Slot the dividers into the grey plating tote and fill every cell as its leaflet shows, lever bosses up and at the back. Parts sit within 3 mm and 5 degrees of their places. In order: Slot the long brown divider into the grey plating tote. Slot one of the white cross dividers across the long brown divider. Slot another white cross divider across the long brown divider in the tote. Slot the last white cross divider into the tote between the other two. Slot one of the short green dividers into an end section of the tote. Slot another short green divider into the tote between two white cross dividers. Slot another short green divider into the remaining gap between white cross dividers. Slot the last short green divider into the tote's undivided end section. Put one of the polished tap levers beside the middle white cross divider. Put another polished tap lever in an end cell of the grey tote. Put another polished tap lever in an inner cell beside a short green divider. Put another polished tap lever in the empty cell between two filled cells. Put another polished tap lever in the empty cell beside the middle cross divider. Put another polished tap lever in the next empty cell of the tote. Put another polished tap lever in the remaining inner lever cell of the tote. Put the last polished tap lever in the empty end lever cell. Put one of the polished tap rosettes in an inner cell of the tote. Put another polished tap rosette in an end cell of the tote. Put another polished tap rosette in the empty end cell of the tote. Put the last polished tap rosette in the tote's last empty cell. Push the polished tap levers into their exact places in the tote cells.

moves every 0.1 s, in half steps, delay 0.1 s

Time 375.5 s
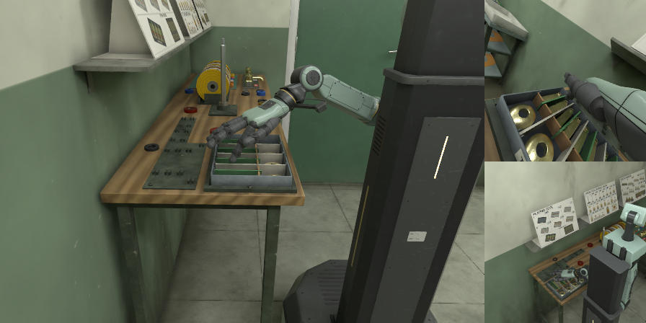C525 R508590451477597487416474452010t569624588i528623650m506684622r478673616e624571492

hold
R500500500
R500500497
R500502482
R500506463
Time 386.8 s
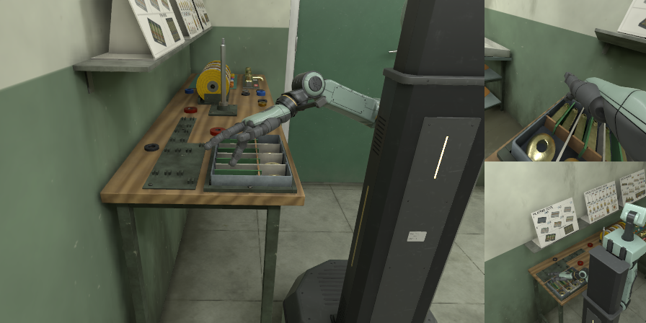C525 R510589439485591461407474475009t569624588i530620651m506684622r477674617e625571492

hold
R500500500
R498502504
R498510528
R496518551
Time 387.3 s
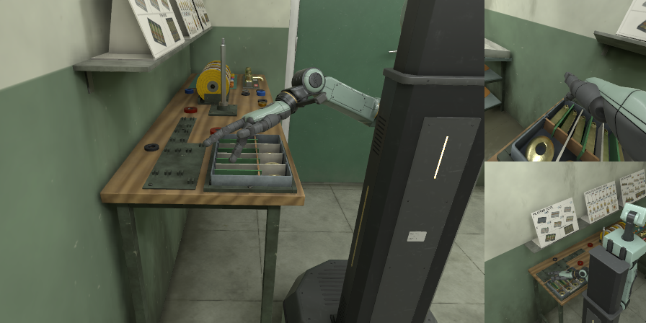C525 R510588439485591461407474475009t569624588i530620651m506684622r477674617e625571492

R496520542
R498520523
R499524508
R498526501
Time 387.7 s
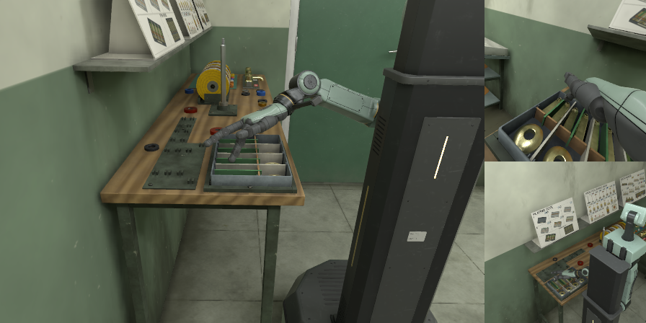C525 R509592448485591461407474475009t569624588i530620651m506684622r477674617e627571492

R500526497
R502526496
R502522493
R501520489
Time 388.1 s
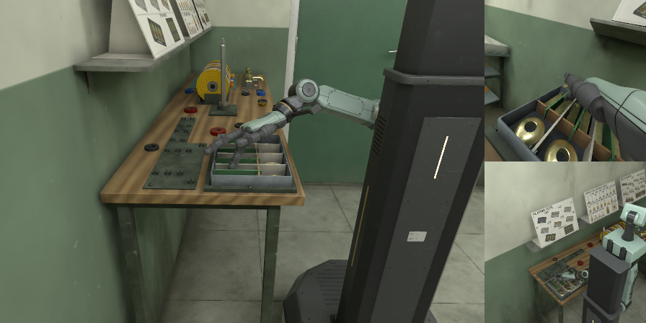C525 R509598447485591461407474475009t569624588i530620651m506684622r477674617e628571492

R503522495
R507524505
R506518510
R504512515
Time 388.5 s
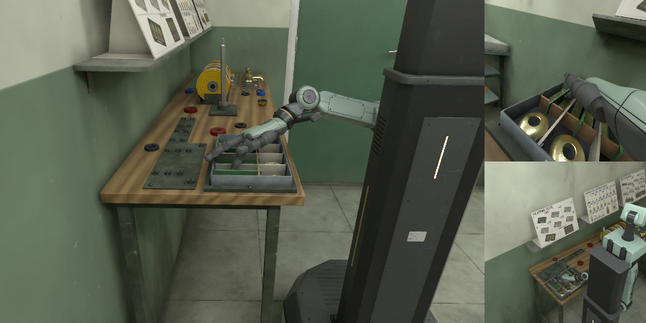C525 R509602446485591461407473475010t569624588i529622650m506684622r477674617e629571492

R502508512
R500506506
R496496495
R494482490
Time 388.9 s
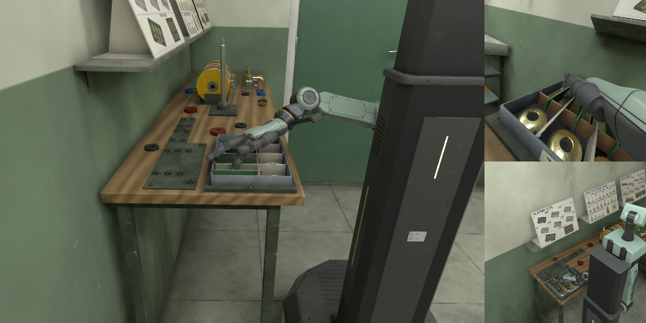C525 R510602448484590460407472475011t569624588i532625649m506684622r477674617e630571492

R495470494
R496460501
R500452503
R501450502
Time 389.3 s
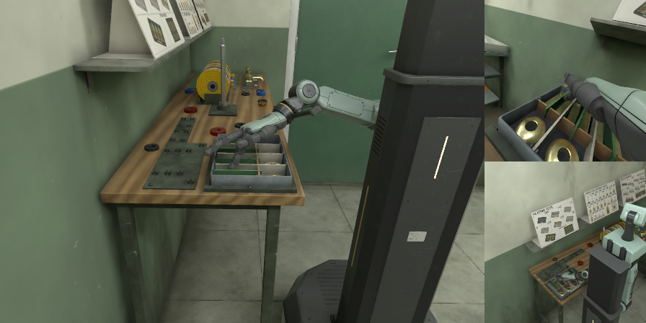C525 R509597447485591461407474475009t569624588i530620651m506684622r477674617e628571492

R500468500
hold
hold
hold
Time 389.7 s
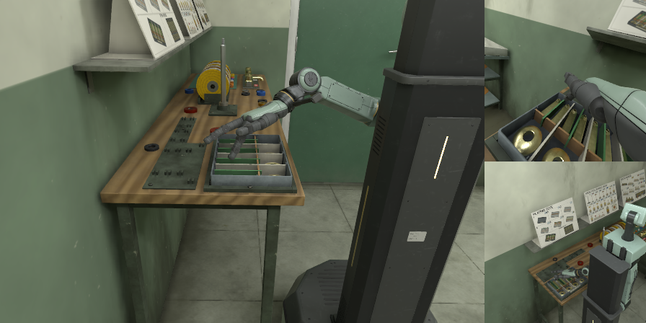C525 R509590447485591461407474475009t569624588i530620651m506684622r477674617e626571492

R496502529
R492504556
R491512549
R495520525
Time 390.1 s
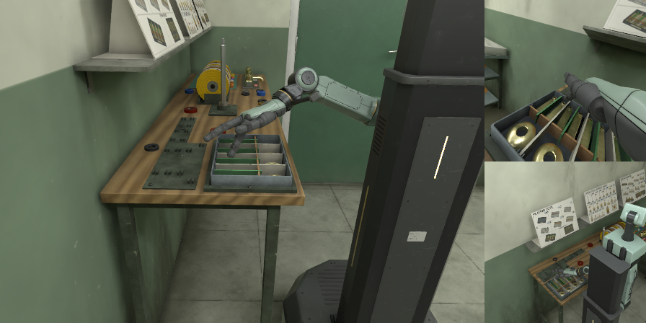C525 R508590452485591461407474475009t569624588i530620651m506684622r477674617e626571491

R499524508
R501526502
R500526497
R499524496
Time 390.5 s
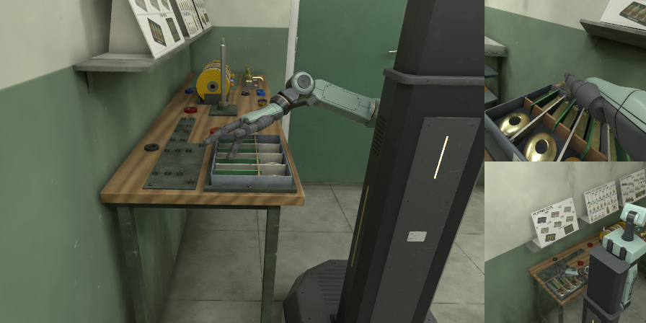C525 R508595457485591461407474475009t569624588i530620651m506684622r477674617e626571491

R501522492
R501520489
R505522493
R507524502
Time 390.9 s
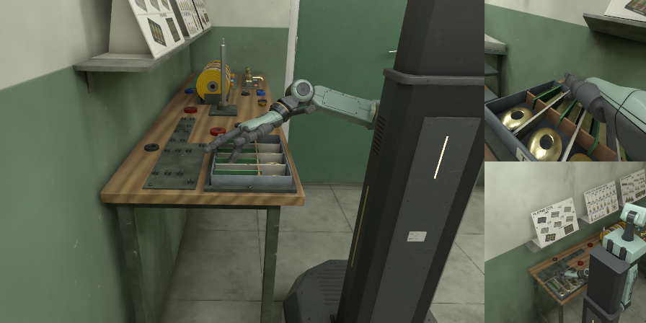C525 R507600455485591461407474475009t569624588i529620651m506684622r477674617e627571491

R506518510i502501500
R503512516
R500510513
R500506506
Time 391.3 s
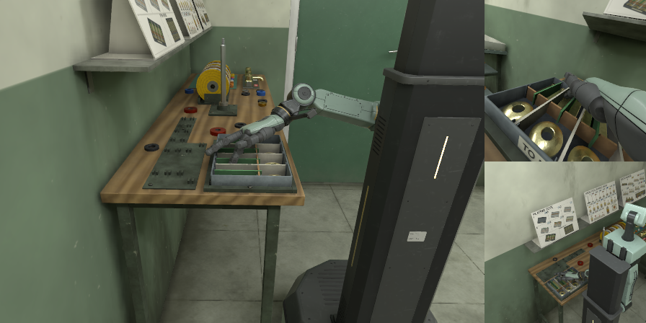C525 R508602457484590460407472475012t569624588i533626649m506684622r477674617e629571491

R497494497i498496501
R494480490
R495468494
R498460501
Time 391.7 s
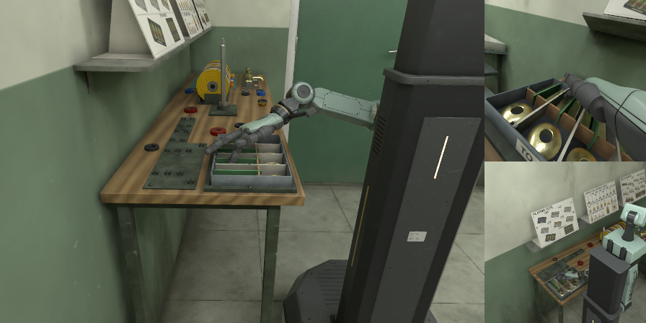C525 R508601456485591461407473475010t569624588i531622650m506684622r477674617e628571491

R501454504
R500452503
R498468501
hold
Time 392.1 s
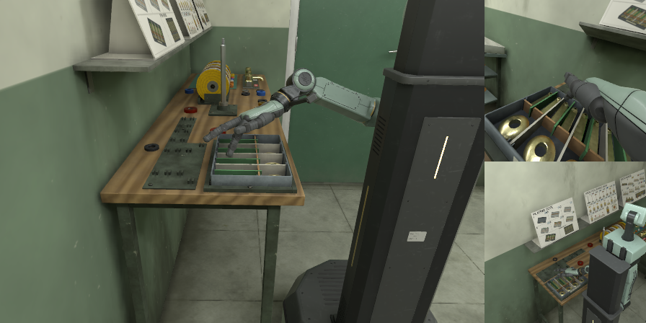C525 R508591457485591461407474475010t569624588i531622650m506684622r477674617e626571491

hold
R502500499
R502500499503500500500
R502500499513500503500
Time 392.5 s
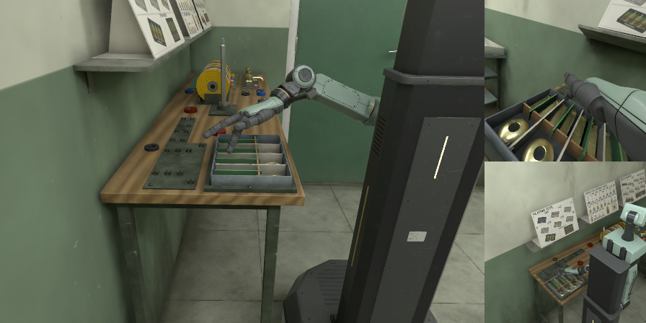C525 R507590457485591461407474475010t569624588i531622650m506684622r477674617e625571491

R501500502524502506500
R501502502529502510500
R503504500528500508500
R501508502518500506500
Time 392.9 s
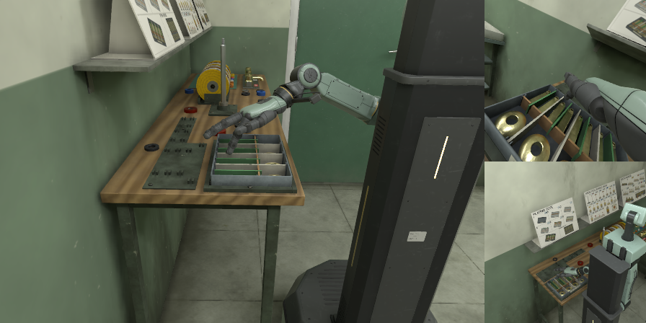C525 R508590457480596478408474471010t569624588i531622650m506684622r477674617e626571491

R501516502
R500524500
R500526500
R502526499
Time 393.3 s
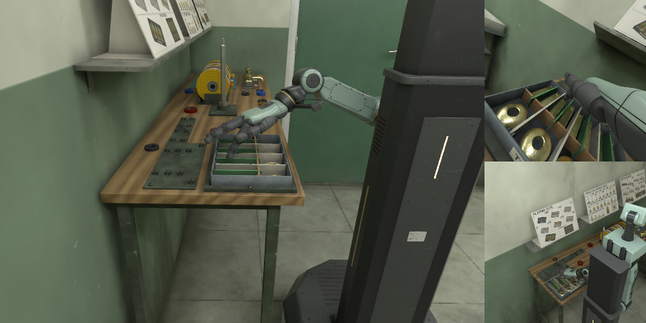C525 R508593458479596483408474470010t569624588i531622650m506684622r477674617e628571492

R500524497
R499520496
R500520497
R506522500
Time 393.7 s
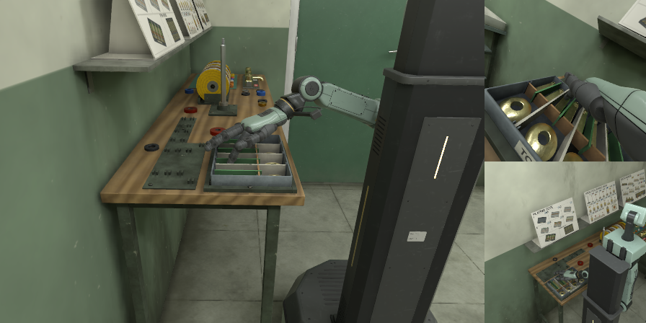C525 R508599457479596483408474470010t569624588i531622650m506684622r477674617e629571492

R508524506
R505518512
R500514516
hold
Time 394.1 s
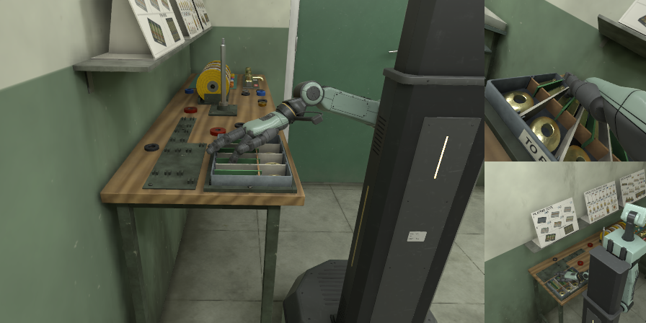C525 R509602458477596482409473470013t569624588i533628648m506684622r477674617e631571492

R497508505
R497496497
R495482491
R494470492i499496501
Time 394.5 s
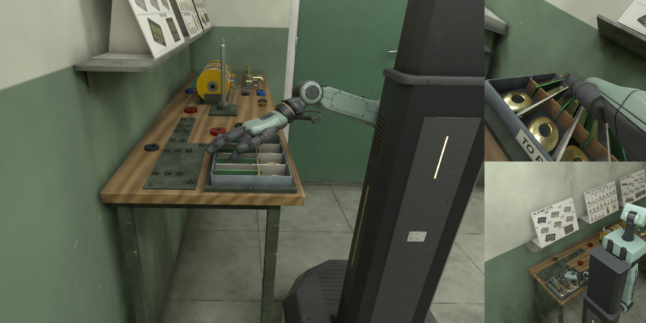C525 R508601458478596482409473469011t569624588i532625649m506684622r477674617e631571492

R496460495
R499452498
R503452500
R501468502
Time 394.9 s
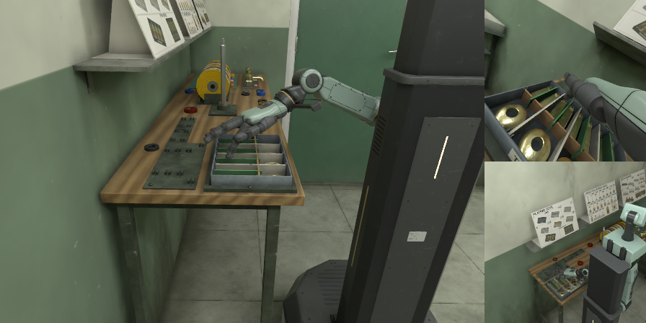C525 R507592458478596483408474470010t569624588i532622650m506684622r477674617e627571492

hold
R499500498
hold
hold
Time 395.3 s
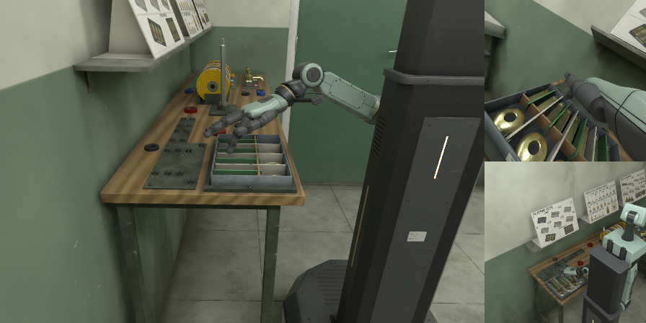C525 R507589458479596483408474470010t569624588i532622650m506684622r477674617e626571492

hold
R499502530
R499506555
R501512548
R502520524
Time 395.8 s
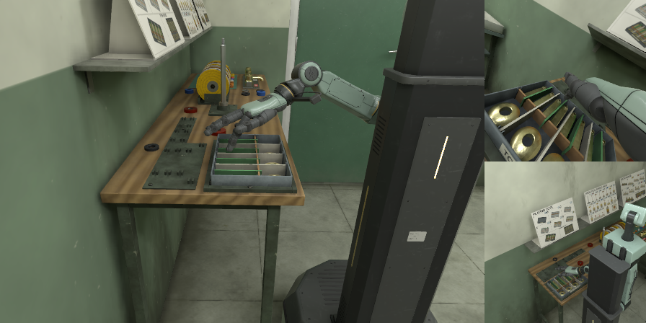C525 R507590464479596483408474470010t569624588i532622650m506684622r477674617e627571491

R501524507
R500526500
R500526497
R500526497
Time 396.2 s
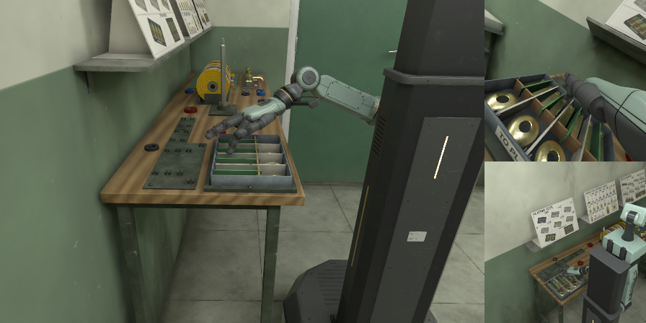C525 R507594467479596482408474470010t569624588i532622650m506684622r477674617e629571491

R500522497
R502520496
R504520499
R507524505
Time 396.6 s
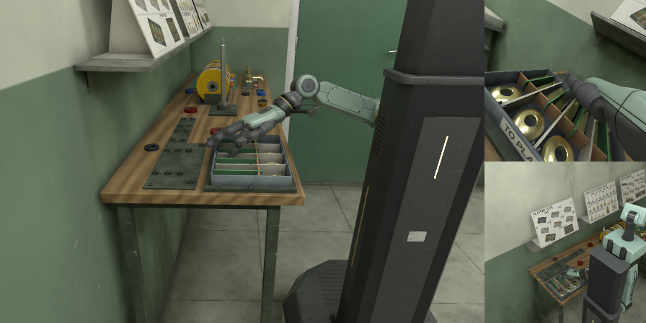C525 R508600466479596483408474470010t569624588i532622650m506684622r477674617e630571491

R507518515
R504514520
R500510516
R498506507
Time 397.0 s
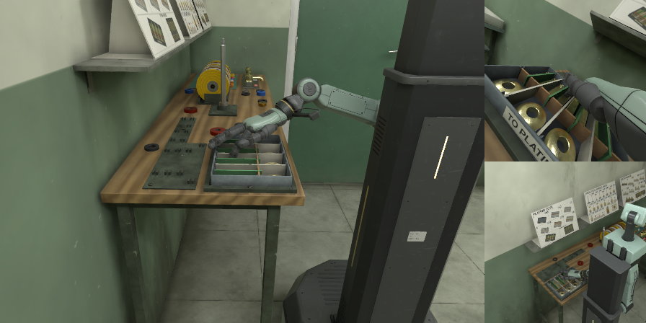C525 R509602468477596482409473470013t569624588i534629648m506684622r477674617e632570490

R496496495
R494482487
R494470490i499497501
R496460495
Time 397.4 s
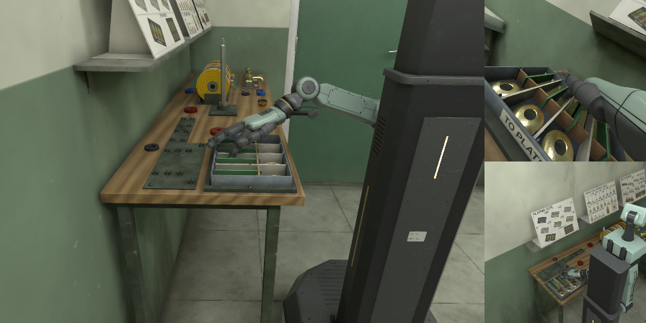C525 R508600467478596482409473470011t569624588i532624649m506684622r477674617e631571491

R500452500
R501450502
R500468500
hold
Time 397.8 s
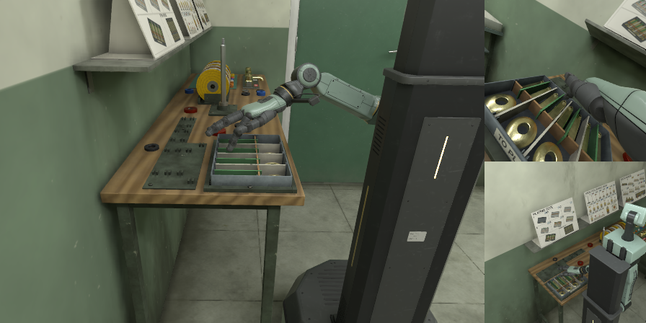C525 R508591467478596483408474470011t569624588i532624649m506684622r477674617e628571491

hold
hold
R502502530
R501506557
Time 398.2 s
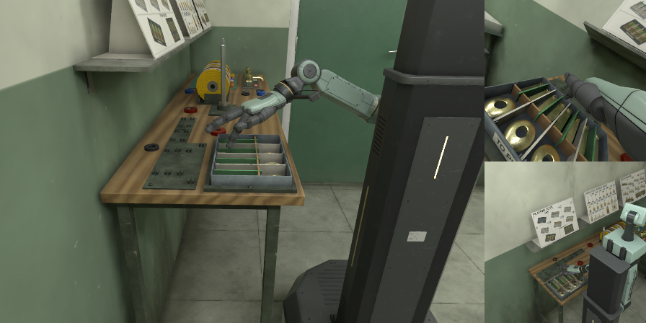C525 R507589467479596483408474470011t569624588i532624649m506684622r477674617e627571491

R500514547
R499520524
R499524508
R501524502
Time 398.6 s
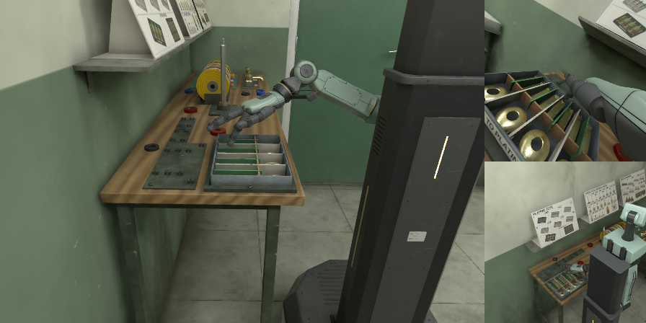C525 R508592476479596482408474470011t569624588i532624649m506684622r477674617e627571490

R502526499
R500526497
R500522494
R502520493
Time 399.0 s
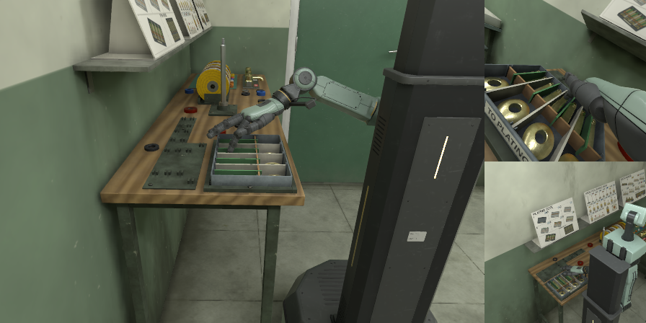C525 R508598476479596483408474470011t569624588i532624649m506684622r477674617e629571489

R504522499
R508524506
R510516515i500498500
R508512519i499496501
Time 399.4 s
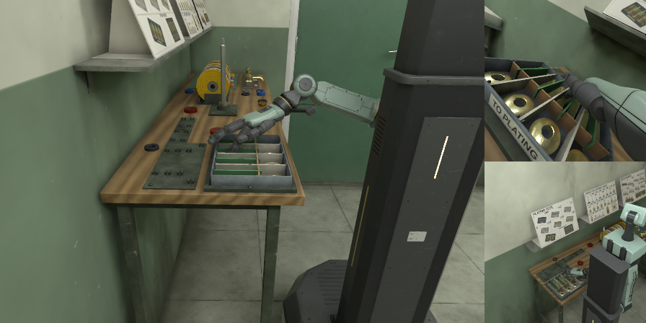C525 R508601475478596483408474470012t569624588i533626649m506684622r477674617e631571489

R504508515
R502506506i499495502
R496494493
R491480486i499496501
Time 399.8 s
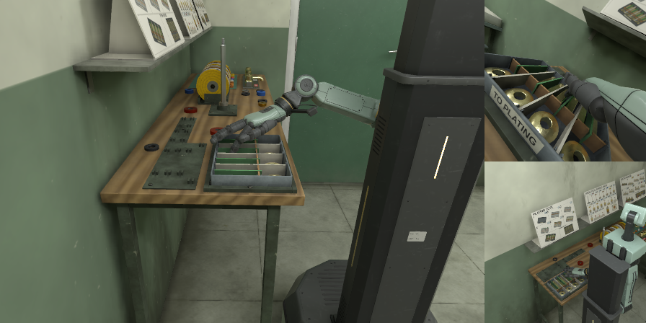C525 R509602478477596482409473470014t569624588i534630647m506684622r477674617e632571489

R491468489
R496460495
R500452500
R501452502
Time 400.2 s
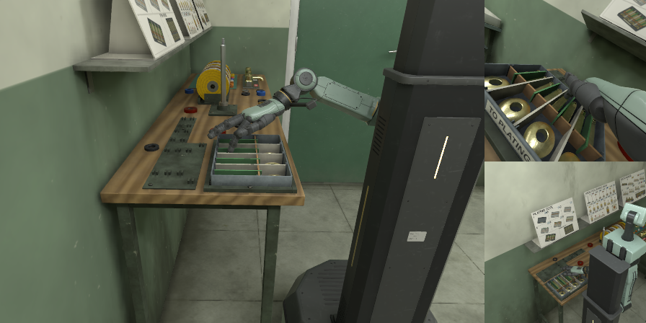C525 R508596476479596483408474470011t569624588i533625648m506684622r477674617e629571489

R500470500
R500490500
hold
hold
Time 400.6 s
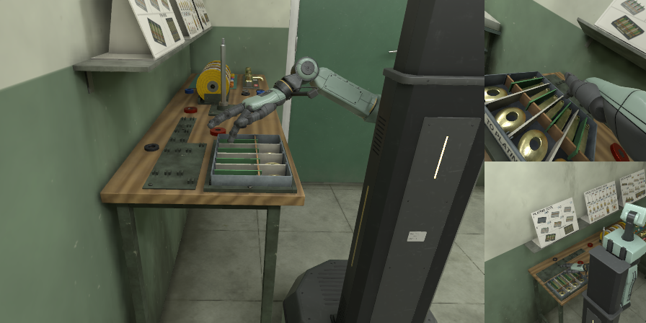C525 R508589476479596483408474470012t569624588i533625648m506684622r477674617e627571490

R498504501
R496508501
R496514501
R498518501
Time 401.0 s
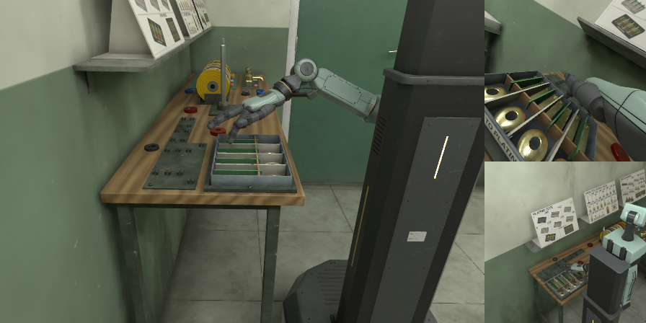C525 R508591476479596483408474470012t569624588i533625648m506684622r477674617e627571490

R501522502
R502526499
R500528497
R500526494
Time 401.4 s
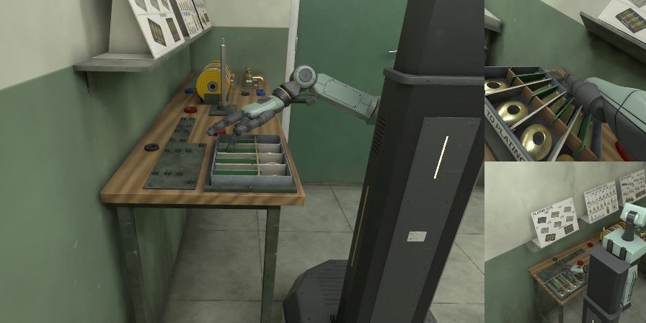C525 R508596476479596483408474470012t569624588i533625648m506684622r477674617e628571489

R500522494
R502520493
R506524498
R511528507
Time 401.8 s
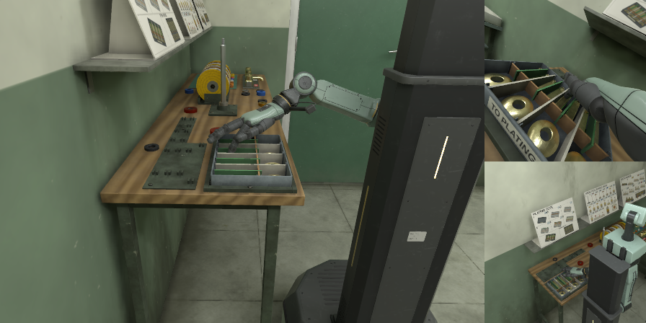C525 R508601475479596483408474470012t569624588i533626648m506684622r477674617e630571489

R511522517
R506516523
R503512519
R499506508i497492503
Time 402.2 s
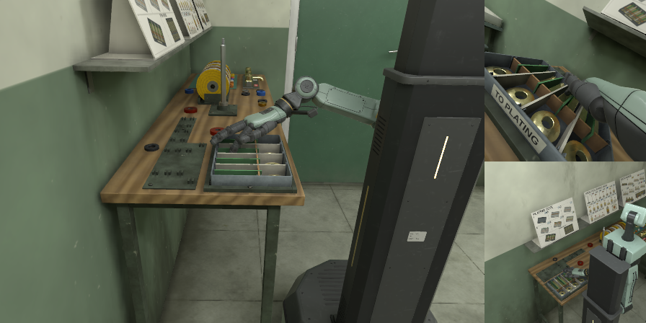C525 R509603478477596482409472470015t569624588i536633645m506684622r477674617e632570489

R495492494
R489476483502502496500
R490466488i499495501
R496458495
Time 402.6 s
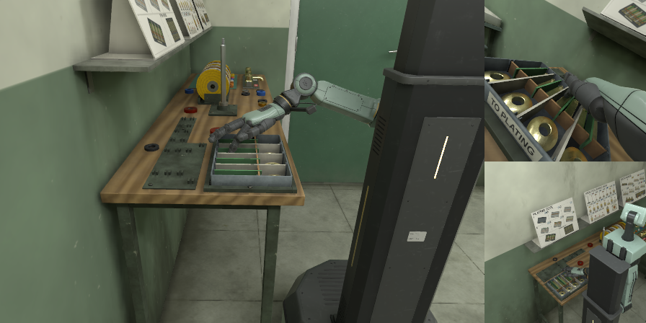C525 R508601477478596482409473470012t569624588i533627648m506684622r477674617e631571489

R500452500
R500450500i500501500
R500468500
hold
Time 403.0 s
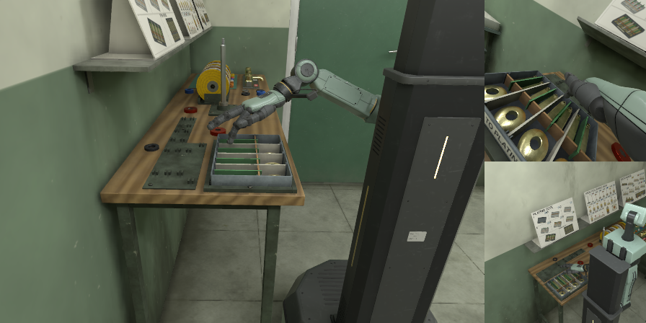C525 R508591476478596483408474470012t569624588i534626647m506684622r477674617e627571490

hold
R499504530
R497508555
R496514548
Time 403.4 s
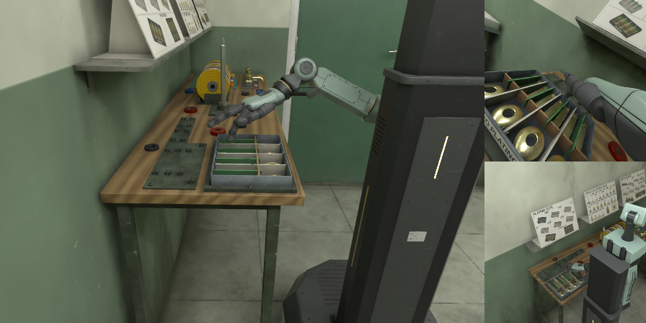C525 R508590480478596483408474470012t569624588i533626648m506684622r477674617e627571489

R498520525
R499524508
R501526502
R500526497
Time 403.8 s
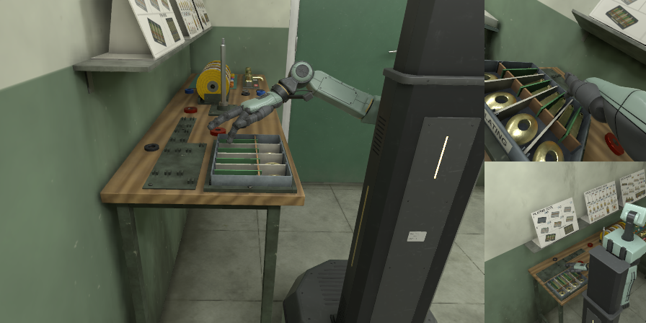C525 R507595485479596482408474470012t569624588i533626648m506684622r477674617e626571489

R500526494
R500522494
R502520493
R506526498
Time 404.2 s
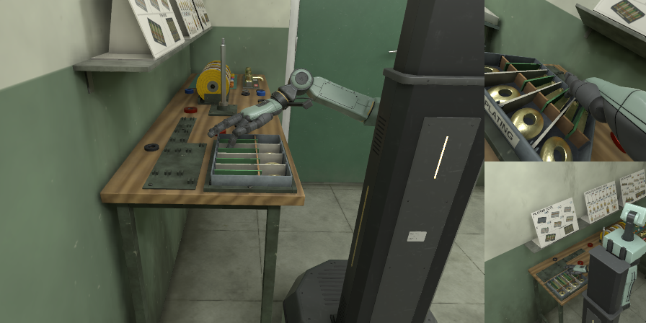C525 R507600484479596482408474470012t569624588i533626648m506684622r477674617e627571489

R512530505
R512522514
R507516520i499495502
R501510517i498493503
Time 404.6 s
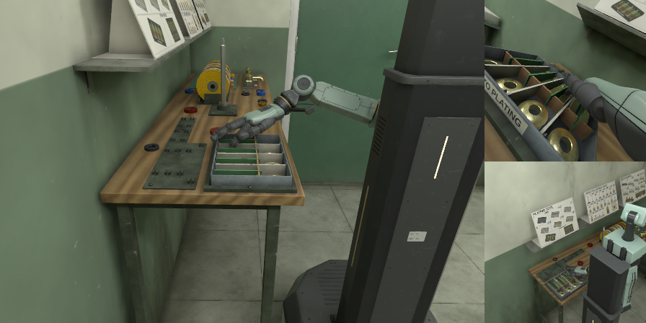C525 R509603486477596482409472470016t569624588i536635644m506684622r477674617e630571488

R498506507
R494492492
R490476485
R489466491
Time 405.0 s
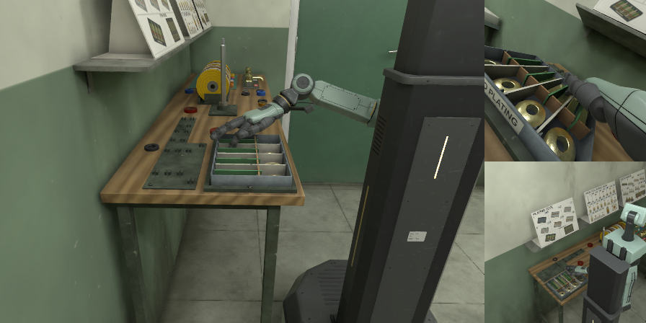C525 R508602486477596482409473470014t569624588i534630647m506684622r477674617e629571488

R495458497
R500452500i500499500
R501450502
R500468500
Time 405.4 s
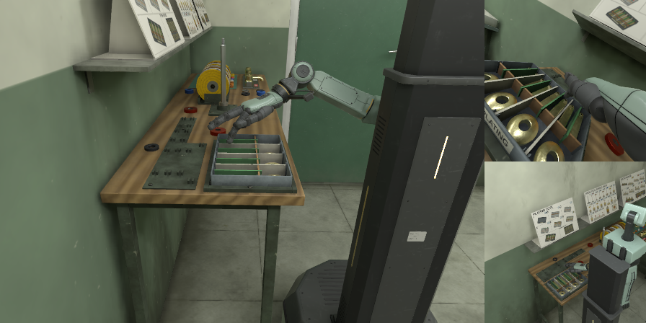C525 R508593485478596483408474470012t569624588i534627648m506684622r477674617e626571489

hold
R500500500
hold
R501500504
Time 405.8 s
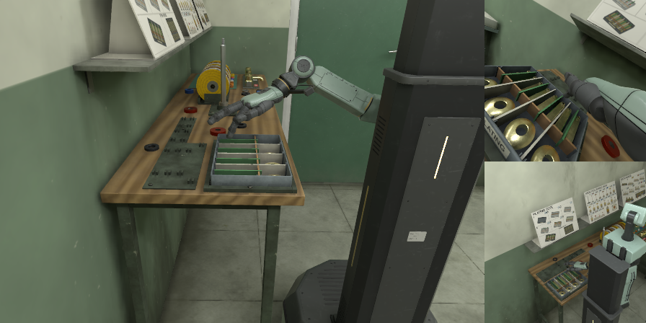C525 R507590485479596483408474470012t569624588i534627648m506684622r477674617e625571489

R499502530
R498506554
R500514547
R499520524
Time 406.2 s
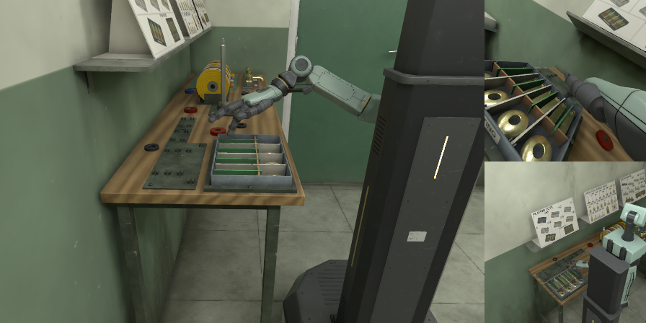C525 R507591493478596482408474470012t569624588i534627648m506684622r477674617e623571489

R499522508
R501524502
R500526497
R499526496
